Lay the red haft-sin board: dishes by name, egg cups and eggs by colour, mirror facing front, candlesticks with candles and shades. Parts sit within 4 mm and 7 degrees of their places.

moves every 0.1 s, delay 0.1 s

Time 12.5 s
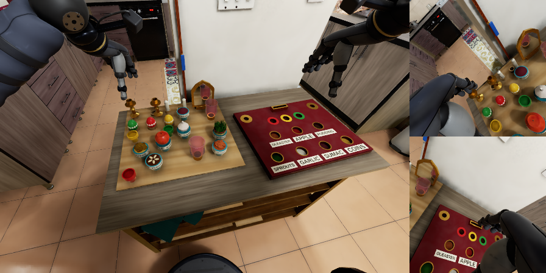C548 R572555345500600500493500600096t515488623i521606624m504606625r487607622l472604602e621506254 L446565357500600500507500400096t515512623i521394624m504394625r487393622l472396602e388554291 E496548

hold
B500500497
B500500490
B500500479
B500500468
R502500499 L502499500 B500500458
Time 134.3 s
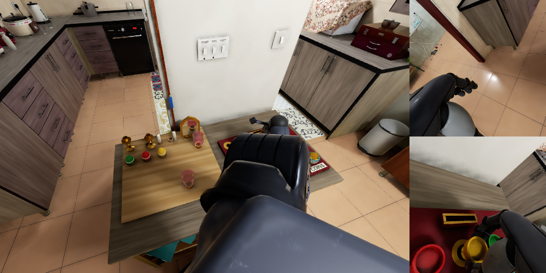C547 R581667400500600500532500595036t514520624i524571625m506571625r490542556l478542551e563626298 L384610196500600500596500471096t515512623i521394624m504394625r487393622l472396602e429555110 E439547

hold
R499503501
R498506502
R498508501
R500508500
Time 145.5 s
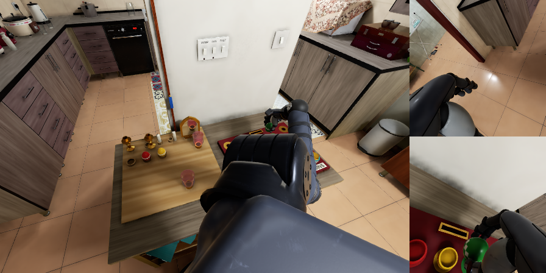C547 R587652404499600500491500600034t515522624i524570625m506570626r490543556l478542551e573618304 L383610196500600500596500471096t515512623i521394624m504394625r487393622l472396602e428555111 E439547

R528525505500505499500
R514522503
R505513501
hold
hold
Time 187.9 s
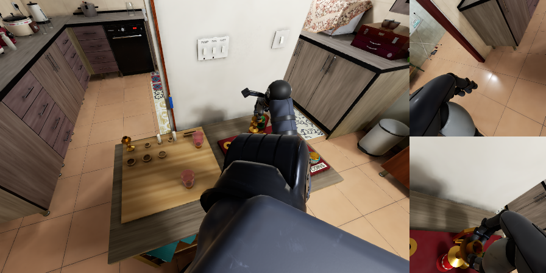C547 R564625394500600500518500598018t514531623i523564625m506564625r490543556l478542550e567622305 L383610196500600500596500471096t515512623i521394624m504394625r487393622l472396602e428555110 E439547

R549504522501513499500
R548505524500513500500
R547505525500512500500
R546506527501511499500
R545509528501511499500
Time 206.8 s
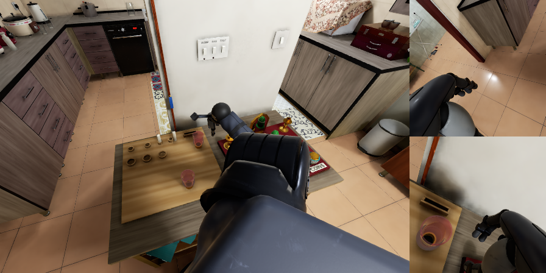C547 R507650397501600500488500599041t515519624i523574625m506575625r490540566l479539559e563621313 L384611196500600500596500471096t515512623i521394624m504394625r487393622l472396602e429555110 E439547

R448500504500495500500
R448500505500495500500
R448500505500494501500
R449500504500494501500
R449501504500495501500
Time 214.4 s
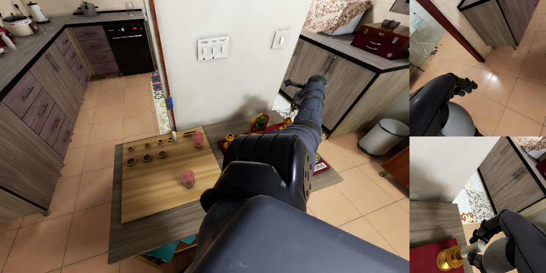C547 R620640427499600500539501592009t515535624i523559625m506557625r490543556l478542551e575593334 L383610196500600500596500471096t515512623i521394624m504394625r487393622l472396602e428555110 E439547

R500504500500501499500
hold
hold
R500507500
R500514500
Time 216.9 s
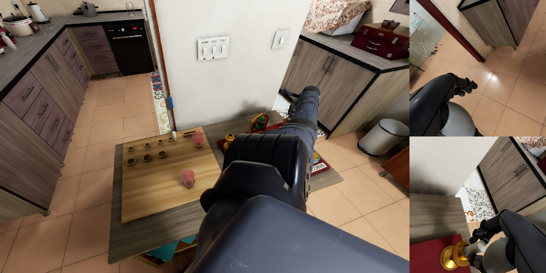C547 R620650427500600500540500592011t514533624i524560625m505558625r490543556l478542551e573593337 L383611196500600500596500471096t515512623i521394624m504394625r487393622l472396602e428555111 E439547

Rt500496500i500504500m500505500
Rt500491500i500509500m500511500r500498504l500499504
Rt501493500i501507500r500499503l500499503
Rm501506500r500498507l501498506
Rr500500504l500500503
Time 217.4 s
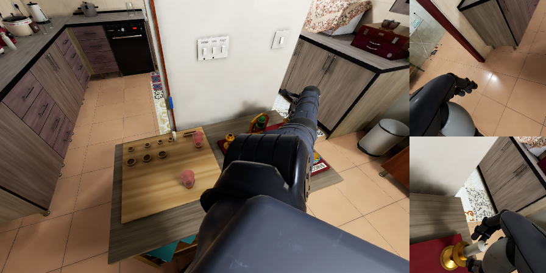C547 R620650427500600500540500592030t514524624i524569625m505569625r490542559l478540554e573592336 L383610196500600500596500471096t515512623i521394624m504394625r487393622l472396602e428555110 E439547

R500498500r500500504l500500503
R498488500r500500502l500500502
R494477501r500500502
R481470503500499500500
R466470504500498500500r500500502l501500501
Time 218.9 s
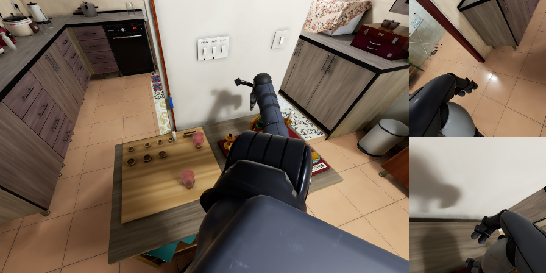C547 R562638431501600500532500595031t515523624i524570625m506570625r490540566l478539560e562610331 L384611196500600500596500471096t515512623i521394624m504394625r487393622l472396602e428555110 E439547

R448506496500497501500
R447506496
R447506494500498500500
R447506493500497500500
R448506493500497501500
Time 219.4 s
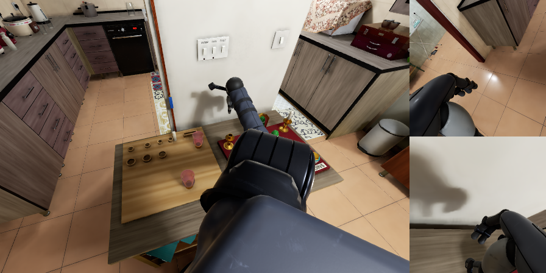C547 R532641429501600500527499596031t515523624i524570625m506570625r490540566l478539560e552615331 L384611196500600500596500471096t515512623i521394624m504394625r487393622l472396602e428555110 E439547

R448506492499497501500e481505504
R448506490e480504504
R448506489500498500500
R448506488500497500500
R448506487500497501500
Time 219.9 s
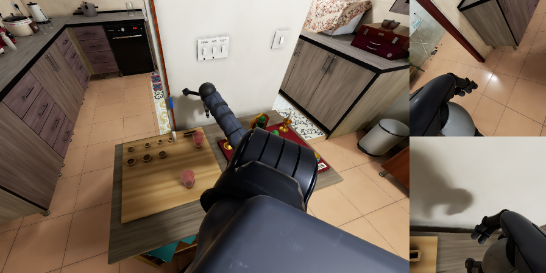C547 R503645423501600500522500597031t515523624i524570625m506570625r490540566l478539560e540618333 L383610196500600500596500471096t515512623i521394624m504394625r487393622l472396602e428555110 E439547

R449506486500497501500
R450507485500497500500
R450509485500498500500
R451511484500498500500
R452515483500498500500
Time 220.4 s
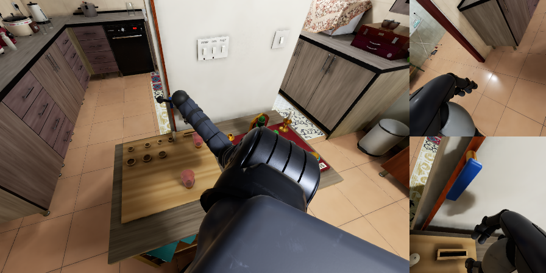C547 R475649415501600500518500598031t515523624i524570625m506570625r490540566l478539560e524621333 L383610196500600500596500471096t515512623i521394624m504394625r487393622l472396602e428555110 E439547

R457518484500498501500
R470519488500498501500
R483518493
R493512497
hold
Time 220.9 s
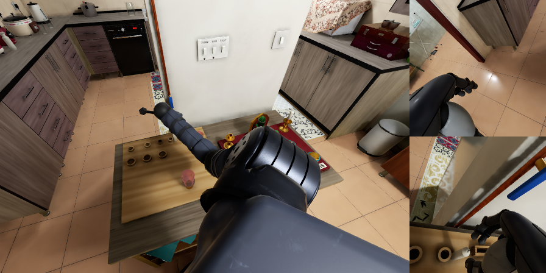C547 R458658409500600500515500599031t515523624i524570625m506570625r490540566l478539560e512622329 L384611196500600500596500471096t515512623i521394624m504394625r487393622l472396602e429555111 E439547

hold
hold
R500512500
R500524500
R501528500
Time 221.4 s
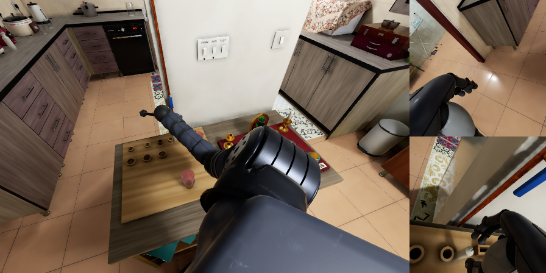C547 R458662409500600500515500599031t515523624i524570625m506570625r490540566l478539560e512623328 L383610196500600500596500471096t515512623i521394624m504394625r487393622l472396602e428555111 E439547

R501524500
R500514500
hold
R500499500
hold
Rt500504500i500497500m500496500
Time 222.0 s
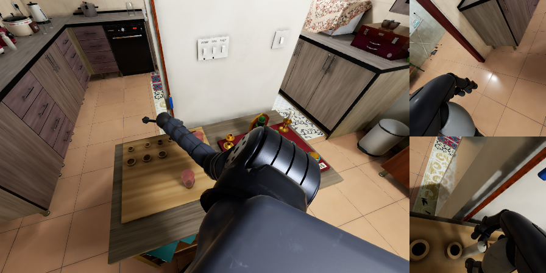C547 R458670409500600500515500599031t515523624i524570625m506570625r490540566l478539560e511624327 L384610196500600500596500471096t515512623i521394624m504394625r487393622l472396602e428555111 E439547

Ri500496500
Rt500504500i500496500m500496500
Rt500504500i500496500m500496500
Rt500504500i500496500m500496500
Ri500496500m500496500
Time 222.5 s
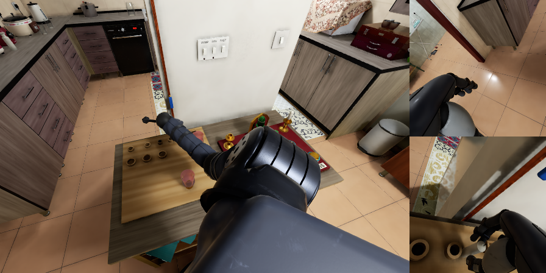C547 R458670409500600500515500599021t515529624i524565625m506564625r490540566l478539560e511624327 L384610196500600500596500471096t515512623i521394624m504394625r487393622l472396602e428555111 E439547

Rt500504500i500496500m500496500
Ri500496500m500496500
Rt500504500i500496500m500495500
Rt500499500m500498500
Rt501508498i499498499m500498499r500500499l501501499
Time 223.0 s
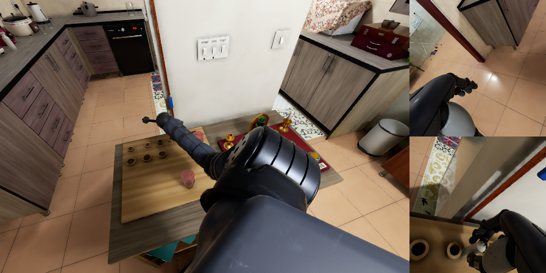C547 R458670409500600500515500599012t515532625i524560625m506559626r490540566l478539560e511624327 L384610196500600500596500471096t515512623i521394624m504394625r487393622l472396602e428555111 E439547

Rt501516495i498495498m499495497r500500497l501500497
R500498500t502522492i498492497m499492496
R501489500t502519493m499491496r500500497l501500497
R504477501500499500500t502519493i498489496m500490495r500500497l501500497
R516469505500498500500e517497508
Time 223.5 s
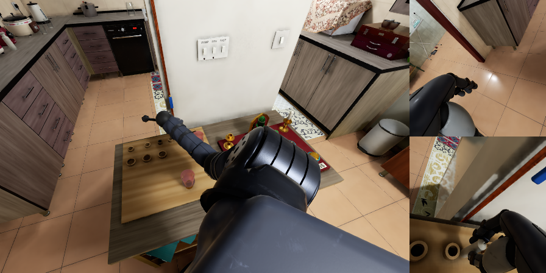C547 R458667409500600500515500599009t515535624i524560625m505559625r490540563l479539556e512624327 L384610196500600500596500471096t515512623i521394624m504394625r487393622l472396602e429555110 E439547

R530466508500497500500r500500497l500500498
R541470509500496500500r500500497l500500498
R547475509499496500500
R549478506499496500500r500501498l500501498
R550481503500495500500
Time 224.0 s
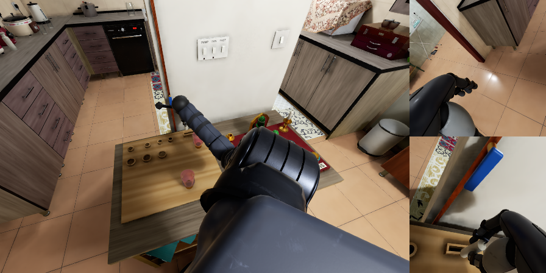C547 R478651413500600500508500600009t515535624i523560625m506559625r490540559l479539553e526622330 L383610196500600500596500471096t515512623i521394624m504394625r487393622l472396602e428555110 E439547

R551483498500495500500
R551484494500495500500r500501499l500501499
R551485490500495500500
R550487486500495499500
R549488482500495499500r499501499l500501499
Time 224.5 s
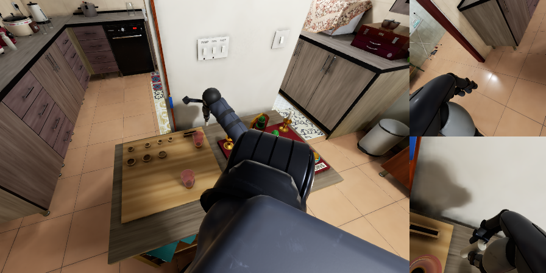C547 R506642410500600501499499600009t515535624i523560625m506559625r490541557l478541551e549621325 L383610196500600500596500471096t515512623i521394624m504394625r487393622l472396602e428555110 E439547

R547490478499495500500
R546495475499496500500e532498468
R542500473500496500500
R530506479500497500500
R518512487500498500500
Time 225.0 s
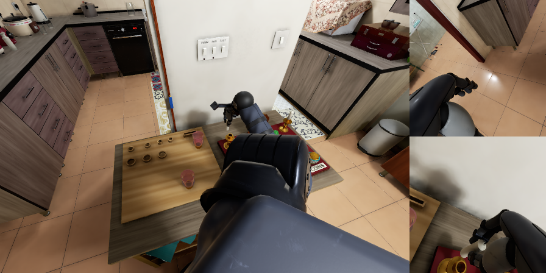C547 R531639397500600501490499599009t515535624i523560625m506559625r490542556l478542551e567620309 L383611196500600500596500471096t515512623i521394624m504394625r487393622l472396602e428555111 E439547

R508510494
R501504499499500499500
hold
hold
R500507499
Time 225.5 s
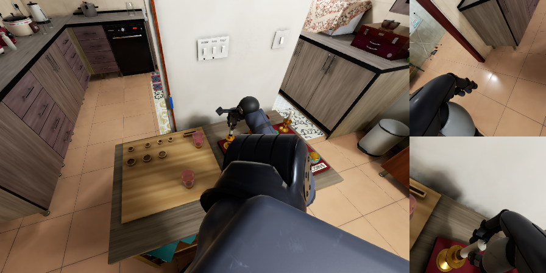C547 R534642395500600500489500599009t515535624i523560625m506559625r490542556l478542551e569621303 L384611196500600500596500471096t515512623i521394624m504394625r487393622l472396602e429555110 E439547

R499514498
R499515499
R500512500
R500513499
R500516499
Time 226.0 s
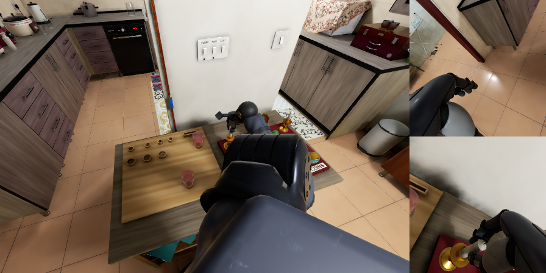C547 R534647395500600501489499599009t515535624i523559625m506559625r490542556l478542551e568622301 L384611196500600500596500471096t515512623i521394624m504394625r487393622l472396602e429555111 E439547

R500517500
R500517500t501518493r500501499
R501514499
hold
R500503500
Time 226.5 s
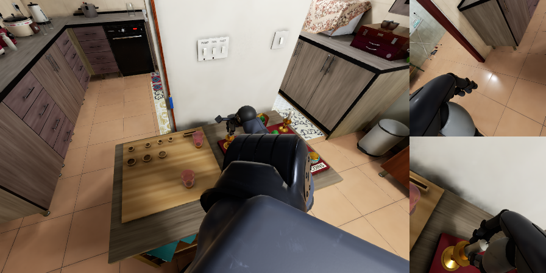C547 R534651396500600501489499599009t515535624i523559625m506558624r490543556l478542551e568623300 L384611196500600500596500471096t515512623i521394624m504394625r487393622l472396602e429555111 E439547

R500498500
R500497501
R500497500
hold
hold
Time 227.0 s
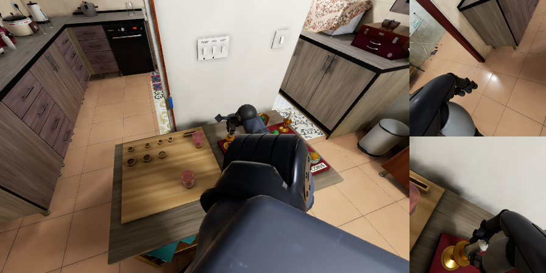C547 R533650394500600500489500599009t515535624i523559625m506558624r490543556l478542550e568623300 L383610196500600500596500471096t515512623i521394624m504394625r487393622l472396602e428555110 E439547

hold
hold
Rt501514495i499493497m500493497
Rt500505499i500497499m500498499
Rt500499500i500501500m500501500
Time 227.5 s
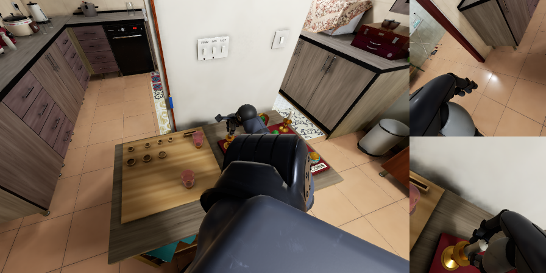C547 R533650395500600500489500599009t515534624i524559625m506559624r490543556l478542550e568623300 L383610196500600500596500471096t515512623i521394624m504394625r487393622l472396602e428555110 E439547

Rt500498500i500502500m500502500
Rt500497500i499503500m500503500
Rt500496500i500504500m500504500
Rt500488500i500512500m500513500r500499504l500499504
Rt500481500i500519500m500518500r500499503l500499503
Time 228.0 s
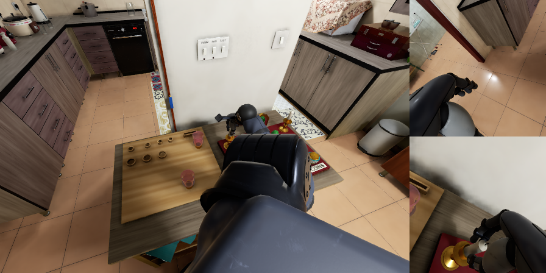C547 R533650395500600500489500599019t514530624i523563625m506563625r490543556l478542551e568623300 L383611196500600500596500471096t515512623i521394624m504394625r487393622l472396602e428555110 E439547

Rt501475501i500524501m500521501r500498507l501498506
Rt501481500i500519500m500519500r500499504l500499502
Rm500512500l501498503
Rr500500502l501499503
Rm500502500r500500502l501500504
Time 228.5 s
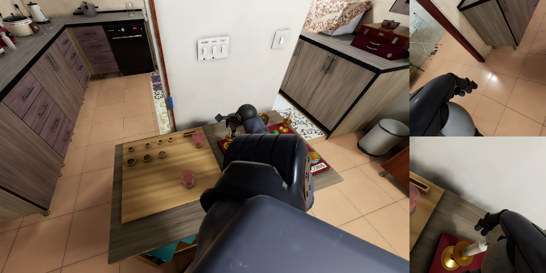C547 R533650395500600500489500599072t515503624i524591625m506590625r490541562l478539556e568623300 L383611196500600500596500471096t515512623i521394624m504394625r487393622l472396602e428555110 E439547

Rr500500502l500500502
R500499500r500500502l500500501
R496492500500499500500
R490484501500497500500
R476484502500494500500
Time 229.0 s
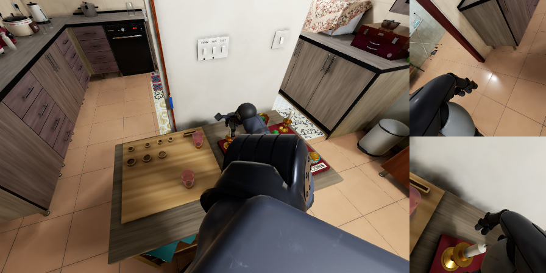C547 R532648395500600500488500599074t515502624i524591625m506591625r490541565l478539559e568623301 L383611196500600500596500471096t515512623i521394624m504394625r487393622l472396602e428555110 E439547

R463488502500491500500
R456494503500490500500
R454500503500489500500
R454506503500489500500
R455509503500489501500
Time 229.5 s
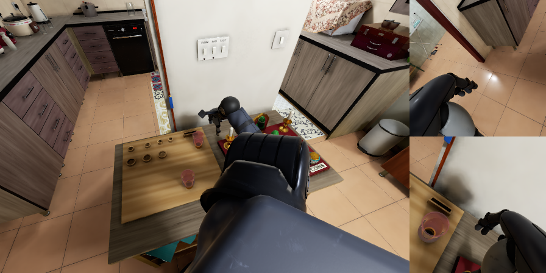C547 R511644396501600500470500595074t515502624i524591625m506591625r490541566l479539559e563622311 L384611196500600500596500471096t515512623i521394624m504394625r487393622l472396602e429555110 E439547

R458514502500490501500
R464519502500491501500
R477520501500494501500
R489517500500497500500
R497510500
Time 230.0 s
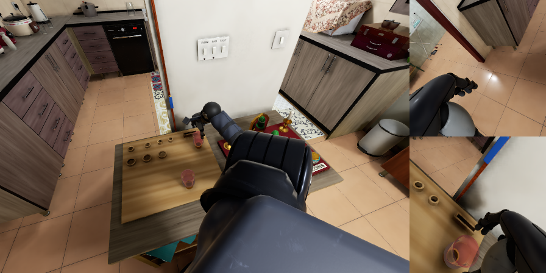C547 R492653397500600500456501590074t515502624i524591625m506591625r490541566l479539559e555623317 L384611196500600500596500471096t515512623i521394624m504394625r487393622l472396602e429555110 E439547

R500503500
hold
hold
R500510500
R500520500
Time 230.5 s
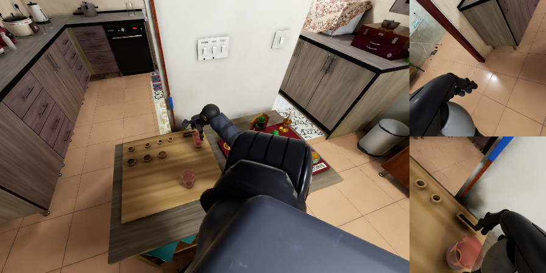C547 R492655397500600500455500589074t515502624i524591625m506591625r490541566l479539559e554624317 L384611196500600500596500471096t515512623i521394624m504394625r487393622l472396602e428555111 E439547

R500523500
R500519500
R500511500
hold
R500500500
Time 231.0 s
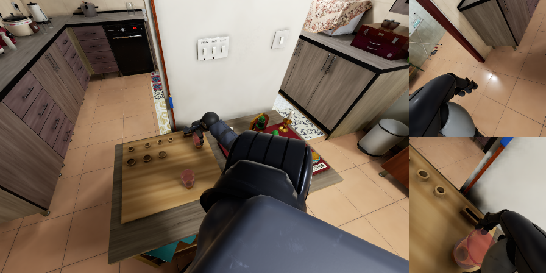C547 R492664397500600500455500589074t515502624i524591625m506591625r490541566l479539559e553626314 L384611196500600500596500471096t515512623i521394624m504394625r487393622l472396602e428555110 E439547

hold
Rt500506500i500495500m500496500
Rt500513500i500487500m500488500
Rt500513500i500487500m500488500
Rt500512500i500488500m500488500
Rt500501500i500499500m500499500
Rt500506500i500497500m500498500r500500499l500501499
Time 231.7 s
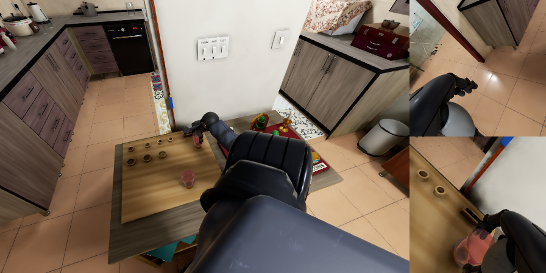C547 R492664397500600500455500589048t515515624i524578625m506579625r490541566l479539559e553626314 L383611196500600500596500471096t515512623i521394624m504394625r487393622l472396602e428555110 E439547

Rt501514498i499495499m500495498r500500497l501500497
Rt501518497i499492499m500492498l501501497
R500498500t501516497i499492499r500500497
R501489500t501518497i499489499m500490498r500500497l501501498
R503477500l500500498
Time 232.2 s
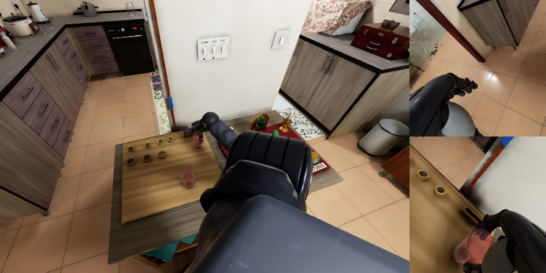C547 R492664397500600500455500589045t515518624i524578625m506578625r490541562l479540556e553626314 L383611196500600500596500471096t515512623i521394624m504394625r487393622l472396602e428555110 E439547

R511466499r500500497l500500498
R520458498l500500498
R528457499r500501497l500501498
R533460498
R536462498500500500500
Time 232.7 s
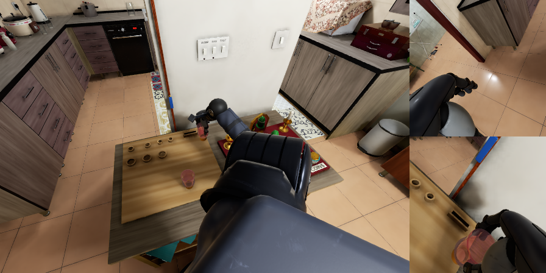C547 R500646397500600500455500589045t515517624i524577626m506577625r490541559l479540553e560621317 L384611196500600500596500471096t515512623i521394624m504394625r487393622l472396602e428555110 E439547

R538463498r500501498l500501498
R539465498
R539467498
R540472498
R538478498
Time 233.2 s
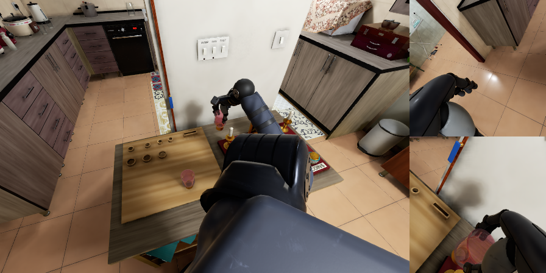C547 R521626396500600500455500589045t515517624i524577626m506577625r490542556l478542551e570615315 L383611196500600500596500471096t515512623i521394624m504394625r487393622l472396602e428555110 E439547

R527493499
R515505500
R507507500
hold
hold
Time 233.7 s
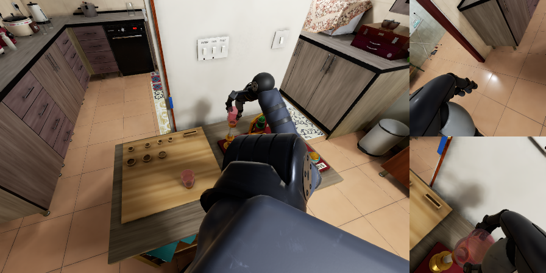C547 R534622395500600500455500589045t515517624i524577626m506577625r490542556l478542551e574614312 L383611196500600500596500471096t515512623i521394624m504394625r487393622l472396602e428555110 E439547

hold
R498501499
R497504499
R498513499
R500522499
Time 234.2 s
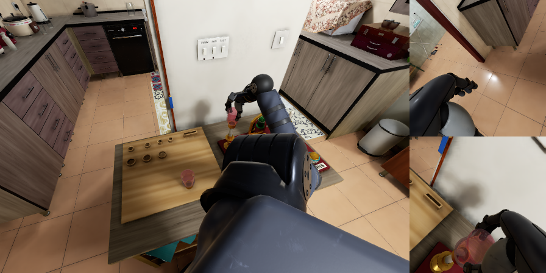C547 R533624395500600500455500589045t515517624i524577626m506577625r490542556l478542551e574614311 L383611196500600500596500471096t515512623i521394624m504394625r487393622l472396602e428555110 E439547

R500528499
R500528500
R500522500
R500515500
R500512500
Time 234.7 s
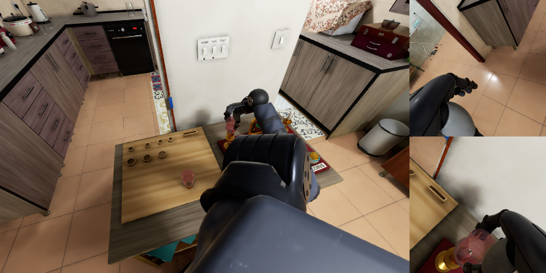C547 R533637395500600500455500589045t515517624i524577626m506577625r490542556l478542551e572618306 L383611196500600500596500471096t515512623i521394624m504394625r487393622l472396602e428555110 E439547

R500511500
R500511499
R500510499
R500506500
hold
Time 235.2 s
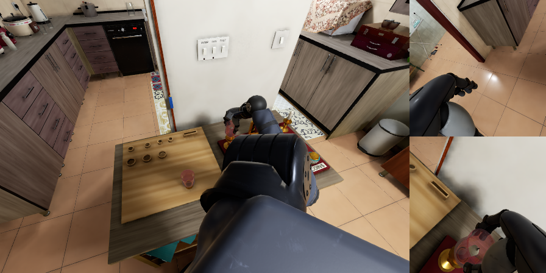C547 R533643395500600500455500589045t515517624i524577626m506577625r490542556l478542551e571620303 L383611196500600500596500471096t515512623i521394624m504394625r487393622l472396602e428555110 E439547

hold
Rt502514498i499492499m500493499r500501500
Rt500505500i500497500m500498500
Rt500499500i500501500m500501500r500499500
Rt500498500i500502500m500502500r500499500
Rt500497500i500504500m500503500
Rt500496500i500504500m500504500
Rt500489500i500511500m500511500r500499502l500499504
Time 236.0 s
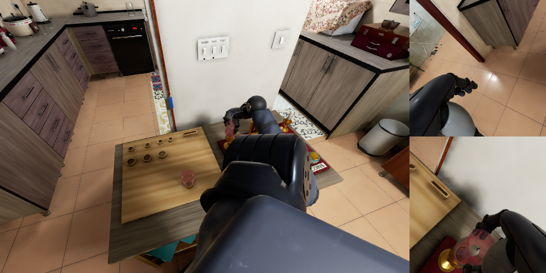C547 R533643395500600500455500589050t515514625i524579626m506580625r491542556l478542551e571620303 L384611196500600500596500471096t515512623i521394624m504394625r487393622l472396602e428555111 E439547

Rt500489500i500511500m500510500r500499506l500499503
Rm500508500l501498506
Rl500500503
R499499499m500501500r500500502l500500503
R495493497500497500500r500500502l500500502
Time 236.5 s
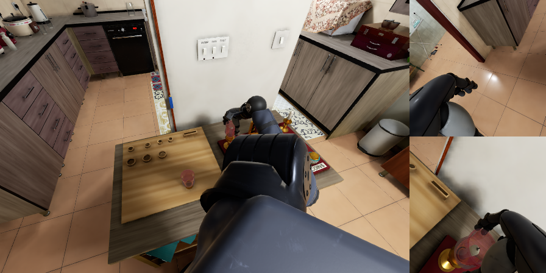C547 R533644395500600500455500589074t515503625i524591626m506591625r491541562l479540556e571620303 L383611196500600500596500471096t515512623i521394624m504394625r487393622l472396602e428555111 E439547

R489486493500493500500
R481486487500489500500r499500502
R475492481500485500500r499500502l500500501
R472497478500483500500
R471499478500482501500r500500502
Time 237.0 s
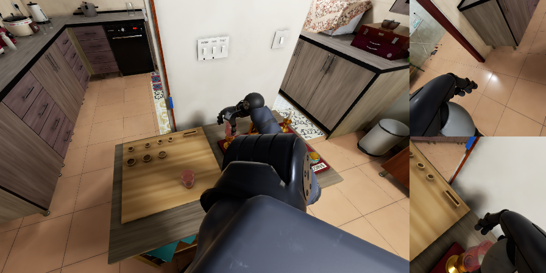C547 R525639389501600500441500581074t515502625i524591626m506591625r490540565l478540558e573618304 L383611196500600500596500471096t515512623i521394624m504394625r487393622l472396602e428555110 E439547

R472501477499482501500l501499501
R473502476499482500500
R474503476500483500500
R475504475500483501500
R476505474500482501500
